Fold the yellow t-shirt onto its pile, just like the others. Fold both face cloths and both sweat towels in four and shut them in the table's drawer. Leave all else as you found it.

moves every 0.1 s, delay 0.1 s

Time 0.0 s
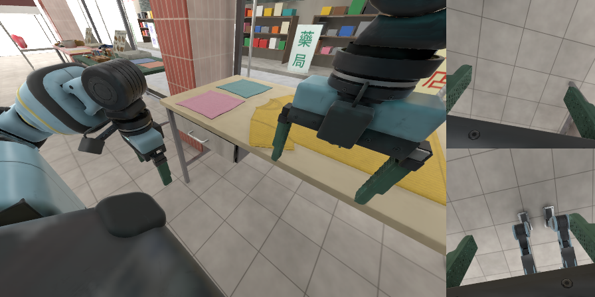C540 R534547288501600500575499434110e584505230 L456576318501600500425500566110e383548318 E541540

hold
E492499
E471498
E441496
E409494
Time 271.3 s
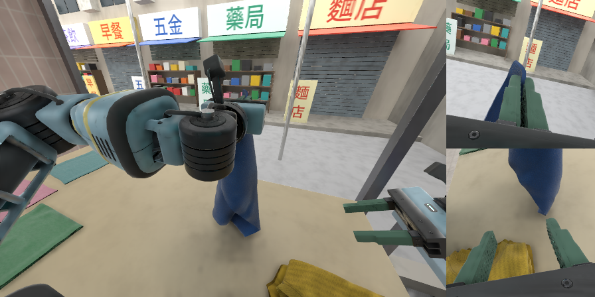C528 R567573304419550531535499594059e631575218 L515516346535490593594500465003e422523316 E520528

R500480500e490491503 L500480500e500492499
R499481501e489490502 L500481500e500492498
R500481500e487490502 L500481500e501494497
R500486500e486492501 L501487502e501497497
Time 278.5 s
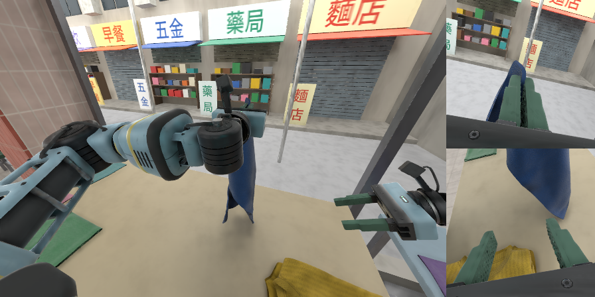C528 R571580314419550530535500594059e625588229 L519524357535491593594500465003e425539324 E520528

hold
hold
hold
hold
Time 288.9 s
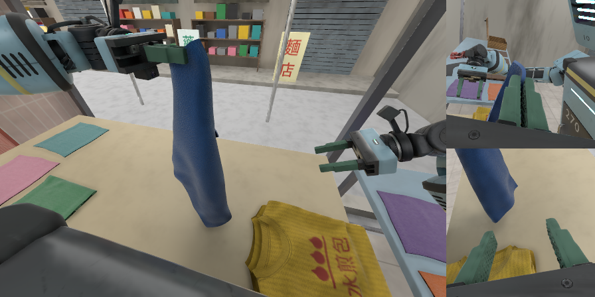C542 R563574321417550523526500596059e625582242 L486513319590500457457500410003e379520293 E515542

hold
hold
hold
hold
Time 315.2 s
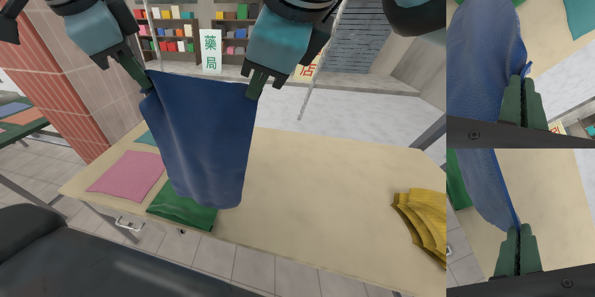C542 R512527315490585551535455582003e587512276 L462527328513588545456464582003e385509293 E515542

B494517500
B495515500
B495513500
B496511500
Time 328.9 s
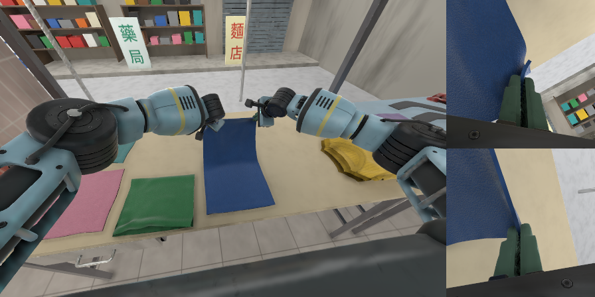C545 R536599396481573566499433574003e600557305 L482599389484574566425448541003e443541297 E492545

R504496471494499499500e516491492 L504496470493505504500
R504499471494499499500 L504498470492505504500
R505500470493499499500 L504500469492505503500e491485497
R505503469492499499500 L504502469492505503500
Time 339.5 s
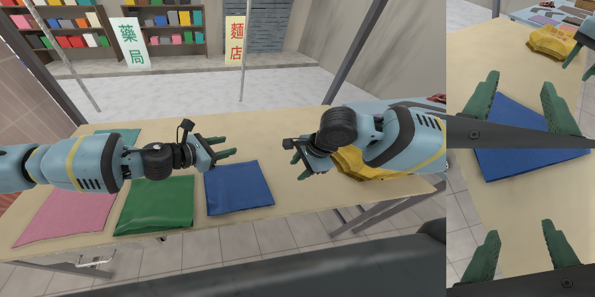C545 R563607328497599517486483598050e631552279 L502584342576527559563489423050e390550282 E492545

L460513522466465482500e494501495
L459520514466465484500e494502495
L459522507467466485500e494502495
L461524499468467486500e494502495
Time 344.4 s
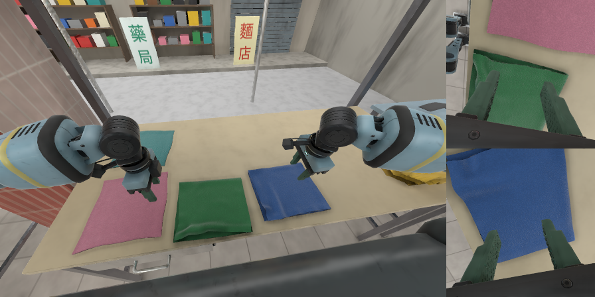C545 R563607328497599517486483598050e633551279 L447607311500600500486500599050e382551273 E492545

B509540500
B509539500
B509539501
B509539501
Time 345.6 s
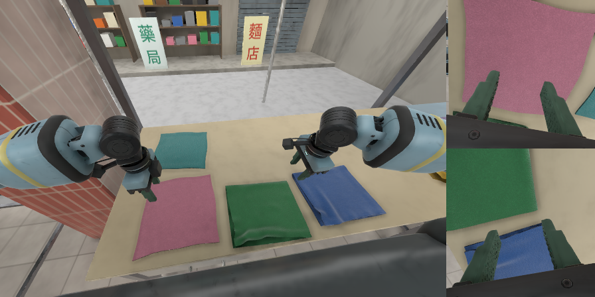C545 R563607328497599517486483598050e631551279 L447607311500600500486500599050e380551273 E492545

B507528500
B506527500
B505525500
L500500500 B505522501
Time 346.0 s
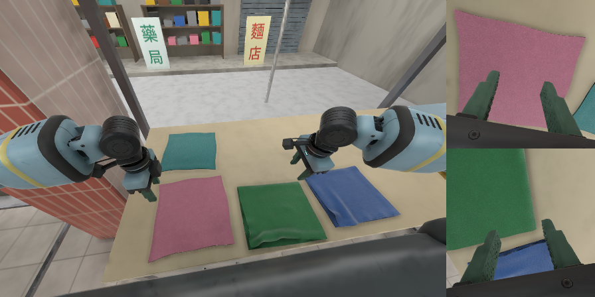C545 R563607328497599517486483598050e633551279 L447607311500600500486500599050e381551273 E492545

B505519501
B504517500
B503515499
B503513500
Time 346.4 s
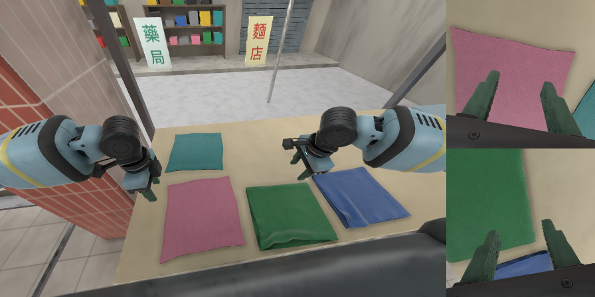C545 R563607328497599517486483598050e631551279 L447607311500600500486500599050e380551273 E492545

B502510500
B502507500
B501504500
hold
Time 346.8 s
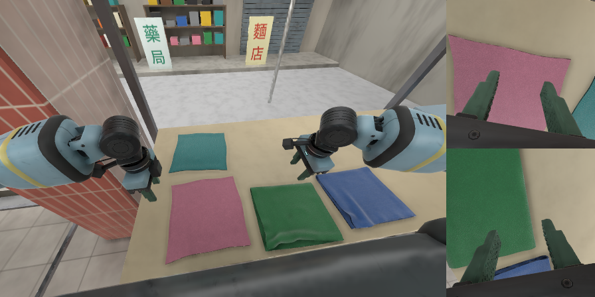C545 R563607328497599517486483598050e632551279 L447607311500600500486500599050e380551273 E492545

hold
E501500
E511500
E527500
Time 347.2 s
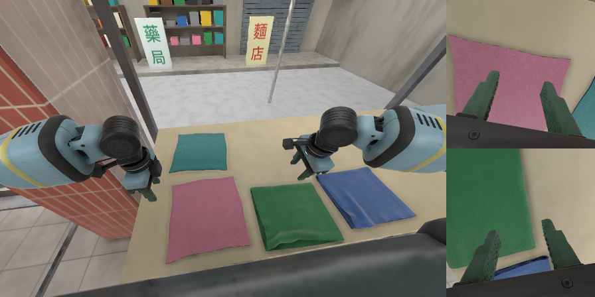C545 R563607328497599517486483598050e631551279 L447607311500600500486500599050e380551274 E492545

E535500
E528500
hold
hold
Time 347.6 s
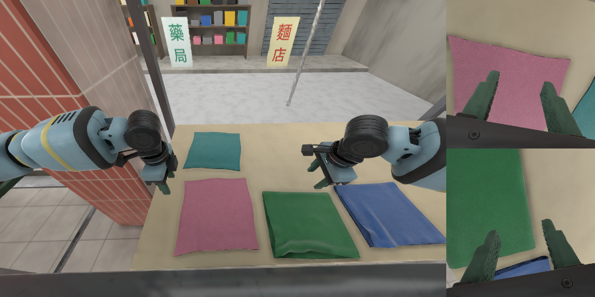C545 R575607319499599517499483599050e636551261 L458607317500600500499500600050e386551289 E500545

hold
hold
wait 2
R492505499499500500506 L501505499500500500506
R483511499498500500500 L503511498
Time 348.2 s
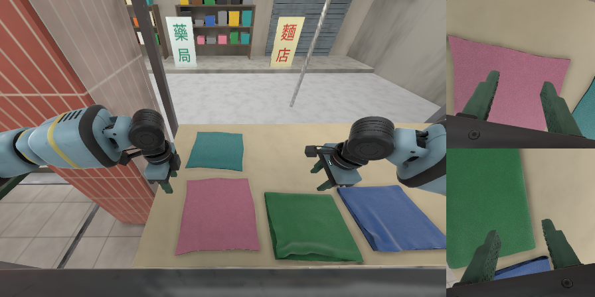C545 R576607319500599517500483599050e636551262 L459607318500600500500500600050e387552290 E500545

R472517498497500500500 L505517498
R466520498497500500500 L506520498
R463523497497500500500 L506522497
R462523496496500500500 L506522497
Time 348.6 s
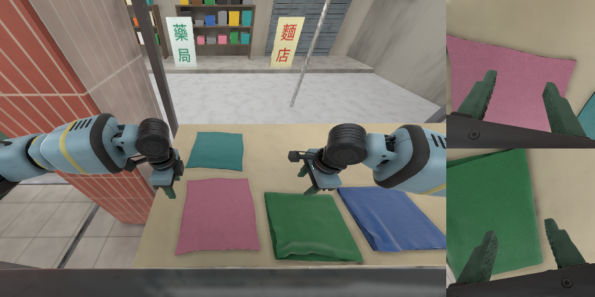C545 R563615318500599513500487599056e629556272 L461615316500600500500500600056e389556290 E500545

R462523496496500500500 L506523496
R462522497497501500500e472512526 L506523496
R462523497497501500500 L506523497
R462522497496500500500 L506522497
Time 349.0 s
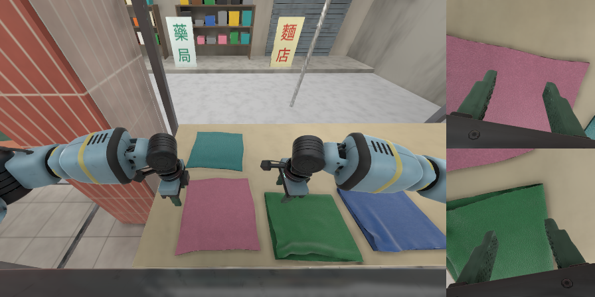C545 R546625316500600507500493600056e616563284 L463625315500600500500500600056e391562291 E500545

R463523496496500500500 L507522497
R464522497497500500500 L506522496
R470518497497500500500 L505518497
R479512498 L503513498e504503502
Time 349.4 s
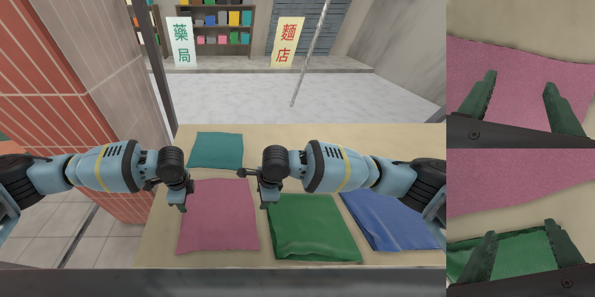C545 R532634315500600502501498600056e605569290 L466634314500600500500500600056e393566291 E500545

R489506499499500501500 L502506499e503500502
hold
R500500500
L500500500
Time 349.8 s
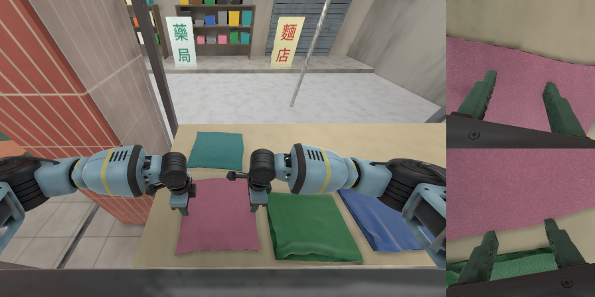C545 R526637314500600500501500600056e600571292 L467637313500600500500500600056e394567292 E500545

R500502500 L500502500
R501510499500499500500 L501509500
R501519498500498500500 L501517499500499500500
R501523498501498500500 L501522498500498500500
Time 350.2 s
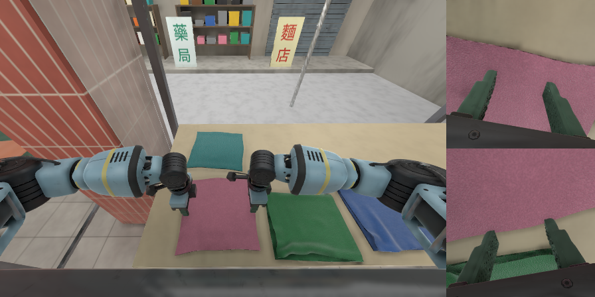C545 R527640314500600500500500600056e600573292 L467640313500600500500500600056e395569291 E500545

R500521498501498500500 L501521498500498500500
R500513499e498502500 L500512499
Re498498501 L500503500500499500500
hold
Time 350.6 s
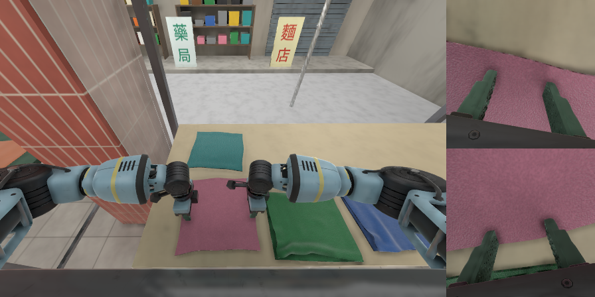C545 R527647313500600500497500600056e599576291 L467646312500600500498500600056e396572291 E500545

hold
hold
R500501500 L500501500
R500503500 L500502500
R500504500 L500503500
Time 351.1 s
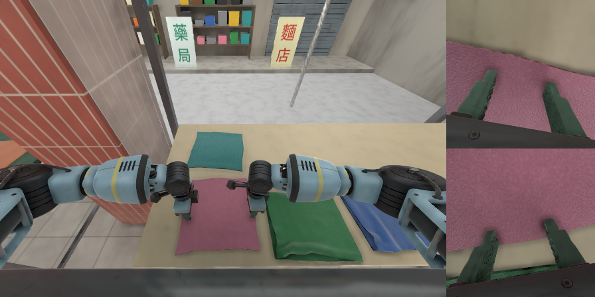C545 R527647313500600501497499600056e599575291 L467647312500600500497500600056e396572291 E500545

R500503500 L500503500
R500503500 L500503500
R500503500 L500503500
R500503500 L500503500
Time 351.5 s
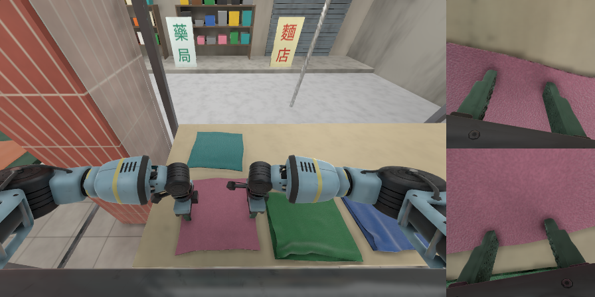C545 R527649313500600500497499600056e599576291 L467648313500600500497500600056e396573291 E500545

L500503500
hold
L500502500
R500503500
hold
R500503500500500499490 L500502500500500500490
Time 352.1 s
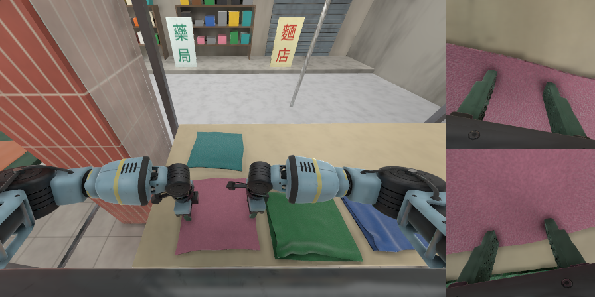C545 R527649314500600500497500600056e599576291 L467649313500600500497500600056e396573291 E500545

R500503500500500499490 L500502500500500500490
R500503500500500500490 L500502500499500500490
R501503500500500500490 L500502500499500500490
R501502500500500500490 L500503500500500500490
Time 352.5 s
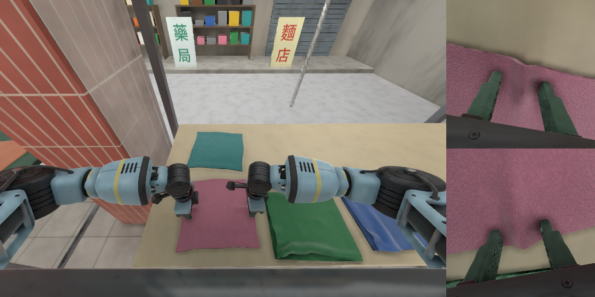C545 R526649314500600500497500600038e599576291 L467649313500600500497500600037e396573291 E500545

R501502500500500500494 L500503500500500500494
L499502499
R501503500
hold
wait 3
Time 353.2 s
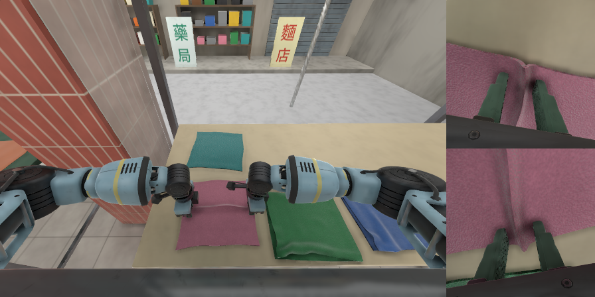C545 R526649313500600500497500600031e599576291 L467649313500600501497499600030e396573291 E500545

R501503500500500500490 L499503500499500500490
R501503500500500500490 L499503500499500500490
R501503500500500499490 L500503499500500500490
R500503500500500499490 L500503499500500500490
R500503500500500500490 L499503499499500500491
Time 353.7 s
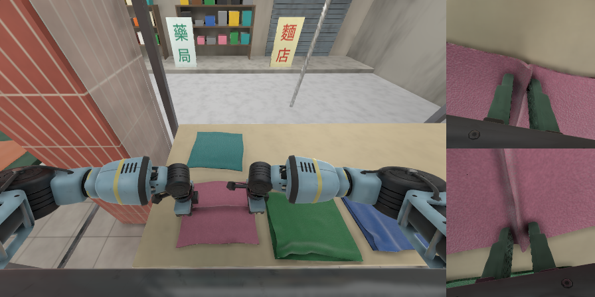C545 R527649313500600501497499600020e599576291 L467649313500600501497499600018e396573291 E500545

R501503501500500500494 L499502499499500501494
R501503501500500500495 L499503499499500501495
hold
hold
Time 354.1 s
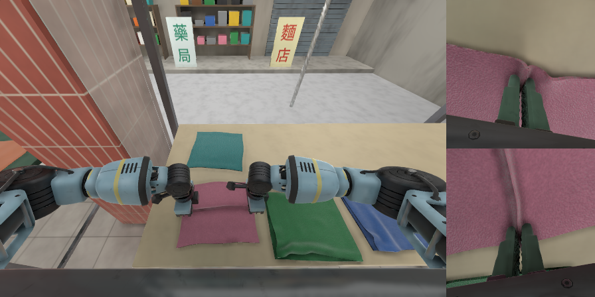C545 R526649313500600501497499600005e599576291 L467649313500600500497500600005e396573291 E500545

L499503500500500500500
R501503500500500500490 L499503500500500500490
hold
hold
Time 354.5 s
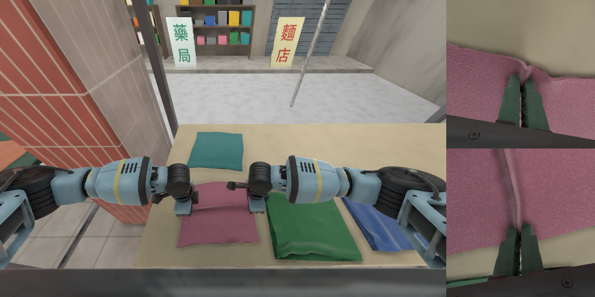C545 R527649314499600501497499600004e599576291 L467649313500600500498500600004e396573291 E500545

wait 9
R501498500 L499497499
R501492500 L499491499
R500484500 L499483500
R500478499 L499477500
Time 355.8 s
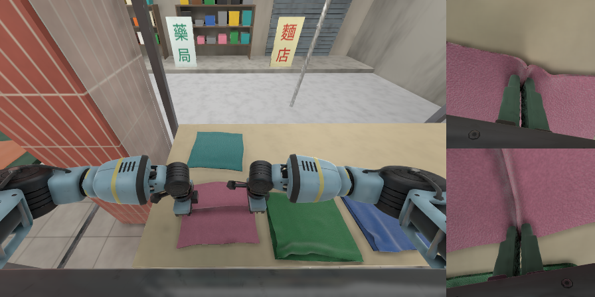C545 R527646313500600501497499600004e600576291 L467646312500600500498500600004e396572290 E500545

R501475498 L498474500
R501475498 L498474500
R501476498501500499500 L499475500501500500500
R500476499502501499500 L499476501503501501500
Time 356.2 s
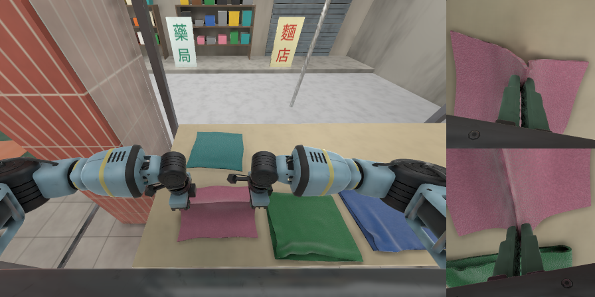C545 R527634313500600502497498600004e601570292 L467633312501600501497499600004e393566291 E500545

R500475498504501500500 L499475501504501501500
R501475498505501500500 L499475500505501500500
R501475498505502499500 L500475500506501500500e496484501
R500475498505502499500 L500476501506501501500
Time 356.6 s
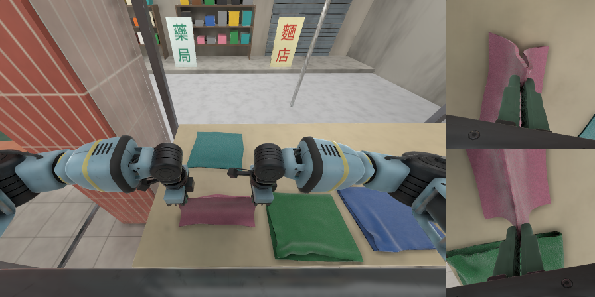C545 R527623312500600508499492600004e603565293 L467622313501600508499492600004e392561292 E500545

R500480498505501500500 L499480501504501501500
R501487499504501500500e501490502 L499486501503501500500
R500493500 L500493501
R500498500 L499498500
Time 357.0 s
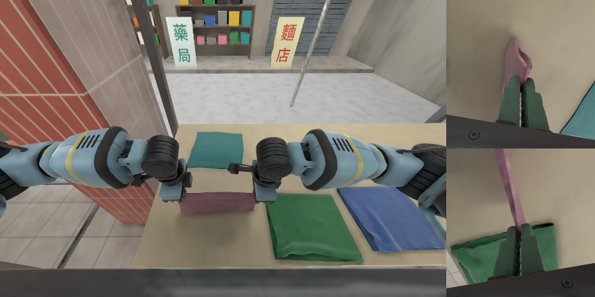C545 R527616311500599513501487599004e604561293 L467615313500599513500487599004e391557292 E500545

hold
hold
hold
hold
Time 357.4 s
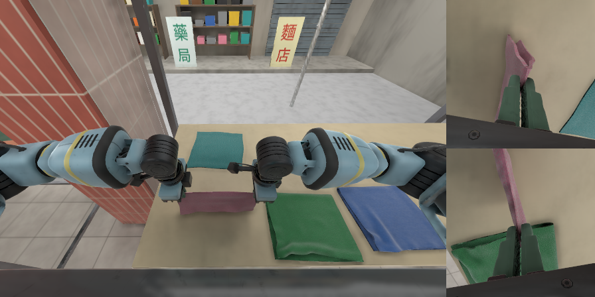C545 R527616311500599513501487599004e604561293 L467615313500599513500487599004e391557292 E500545

hold
hold
hold
hold
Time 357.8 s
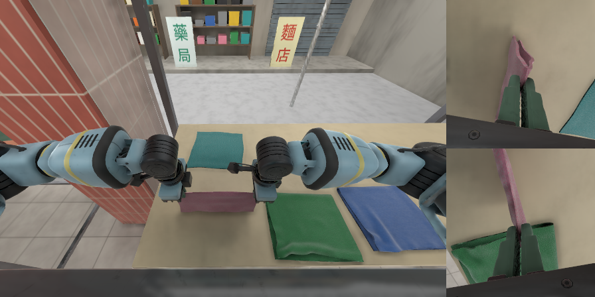C545 R527616311500599513501487599004e604561293 L467615313500599513500487599004e391557292 E500545

hold
hold
hold
hold
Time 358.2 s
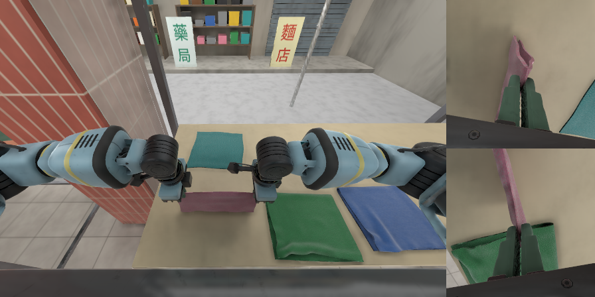C545 R527616311500599513501487599004e604561293 L467615313500599513500487599004e391557292 E500545

hold
hold
hold
hold
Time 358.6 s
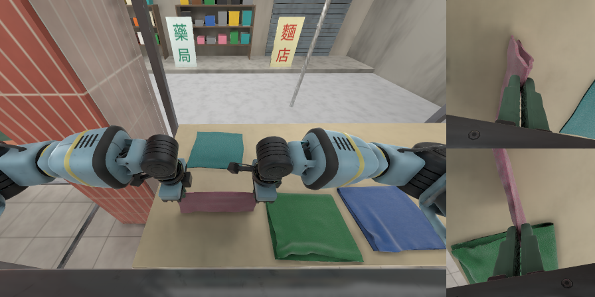C545 R527616311500599513501487599004e604561293 L467615313500599513500487599004e391557292 E500545

hold
hold
hold
hold
R500504498501500500500 L500504498502500501500
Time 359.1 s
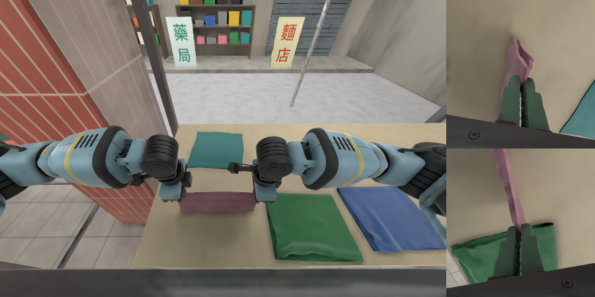C545 R527616311500599513501487599004e604561293 L467615313500599513500487599004e391557292 E500545

R499508495502500500500 L501509495503500501500
R499512492503500500500 L501513492503500500500
R499514490504500500500 L500515489504501500500
R500516487503500500500 L500516487
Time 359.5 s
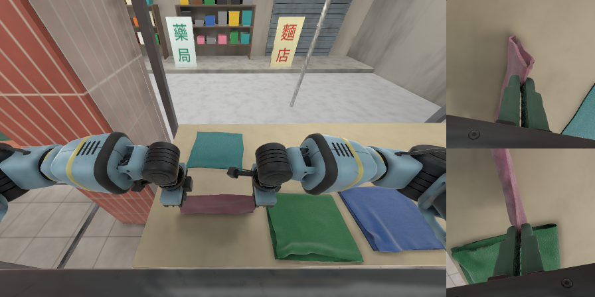C545 R526619309500599516501484599004e604563293 L467619311500599516500484599004e391559291 E500545

R500516485502500500500 L500516485502500500500
R500515485502500500500 L500515484502500500500
R500515484502500500500 L500514484502500500500
R500514483 L500514483
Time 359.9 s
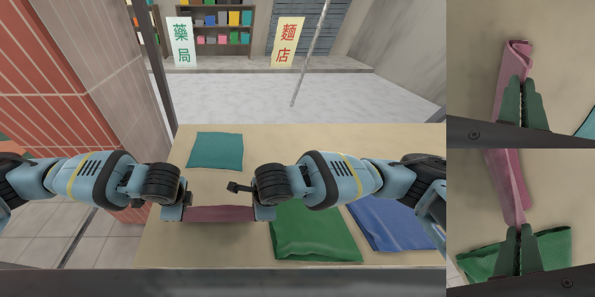C545 R526626303500598519501481598004e604567292 L467625304500598519501481598004e390563290 E500545

R500514483501500500500 L500514484502500500500
R500514483502500500500 L500515484
R500515484 L500514484
R500515484 L500514483e503508499
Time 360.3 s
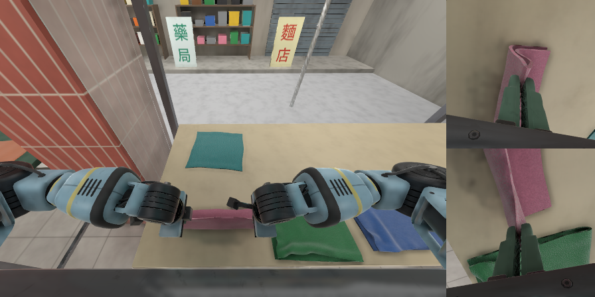C545 R526633295500598521501479598004e603574290 L467633296500598521501479598004e391570288 E500545

R500515484 L500515483e503509498
R500515484 L500515484
R500515483 L500514484
R500515483 L500515484
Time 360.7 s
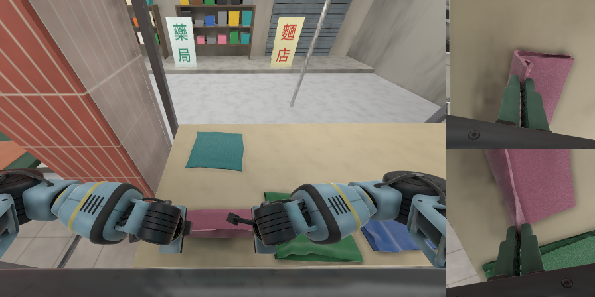C545 R526640288500598521501479598004e602579288 L467639289500598521501479598004e392574287 E500545

R500514485 L500514485
R500512488 L500511488
R500508491e497504499 L500508491
R500504495 L500505495
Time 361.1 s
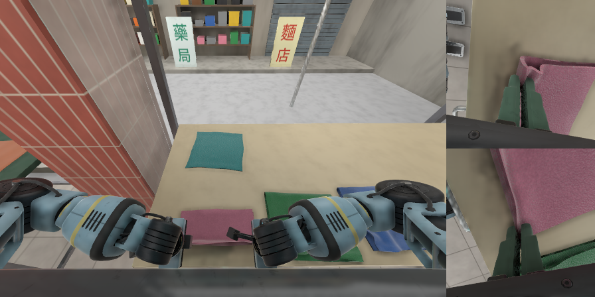C545 R526645281500598521501479598004e601583286 L467645283500598521501479598004e392579286 E500545

hold
hold
hold
R501499500499500499540 L500499500500499500540
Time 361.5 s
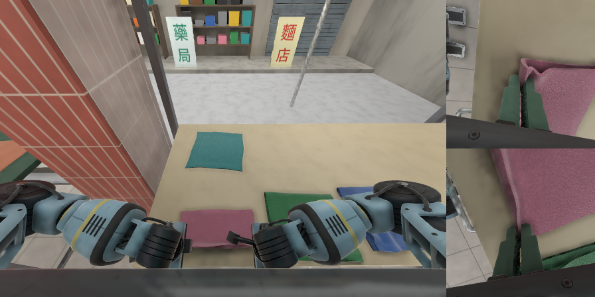C545 R526646281500598521501479598004e601583286 L467645282500598521501479598004e392579285 E500545

R500499499499500499540 L500498499499499500540
R500498499498500500540 L500497498498500500534
R500497499498500500527 L500496499498500500500
R500496499498500500500 L500497499498500500500
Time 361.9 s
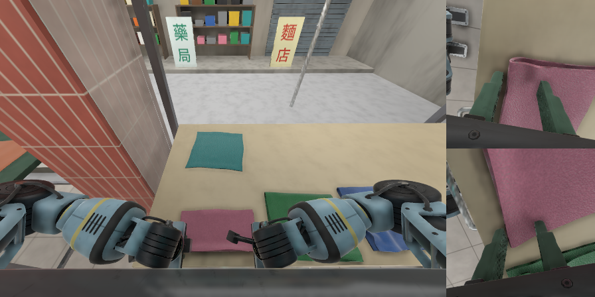C545 R526645280501598519501481598041e601583286 L467644282500598519500481598046e392579285 E500545

R500498499498500500500 L499498498
R500499499 L500499499499500500500
hold
hold
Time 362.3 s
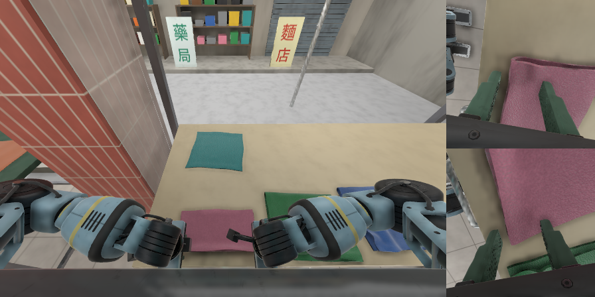C545 R526644280501599517501483599046e601582287 L467644281500598517500483598046e392578286 E500545

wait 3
R500496500497500500500 L499496500497500500500
R500492500493500500500 L499492500493500500500
R501487501489500500500 L499487501489500500500
R501483503486500501500 L500484502486500500500
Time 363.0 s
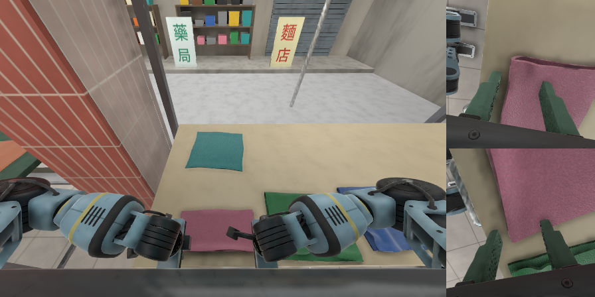C545 R526642280501599512500488599046e602581287 L467642281500599513500487599046e391577286 E500545

R501481506487500501500 L499482506487500500500
R502481510490500500500 L498481510490501500500
R504481519496500500500 L496481519e495481504
R507480528501501500500 L493481529501500500500
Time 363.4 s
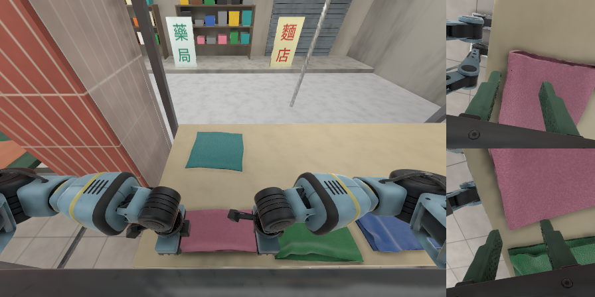C545 R527634283500600493500507600046e605573289 L466633285500600493501507600046e389568288 E500545

R509481537503500500500 L492481537503500500500
R510482542504500500500 L491482542503500500500
R508484543504500500500 L492485543503500500500
R505487543503500500500e499485505 L494487543503500500500
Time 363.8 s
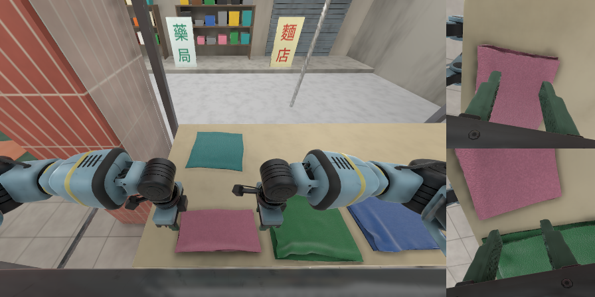C545 R531625300500600498501502600046e608566289 L462625301500600497501503600046e387561288 E500545

R501490541 L496490541502500500500
R500490540 L497490540
R499491539 L497492539
R498492539 L498492539e511492509
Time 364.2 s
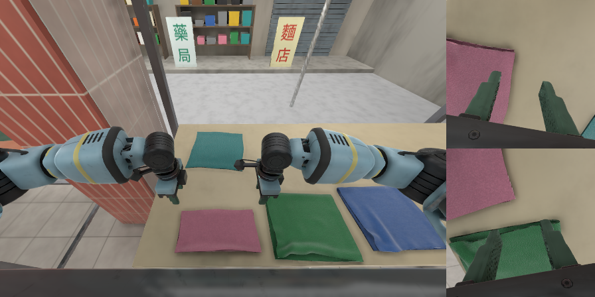C545 R532621316500600500501500600046e606563292 L461621317500600499501501600046e389559290 E500545

R497493541 L499494540e513492510
R496494541 L499495541
R494496541 L499495542
R493497540 L499496540
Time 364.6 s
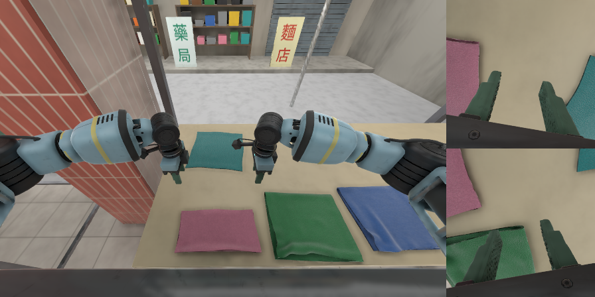C545 R530618336500600499501501600046e596560297 L460618337500600499501501600046e397556296 E500545

R494498533 L499499532
R495499524 L500500523
R497499512 L500500512
L500500504
